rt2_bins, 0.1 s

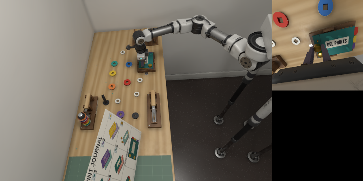R 833 -109 80, -1 -2 -100, 14 -99 2, 25. Base. Camera 606 703 1008, 20 -52 -83, -97 -20 -12

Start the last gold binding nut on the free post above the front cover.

0 128 128 127 128 128 128 230 128 128 128
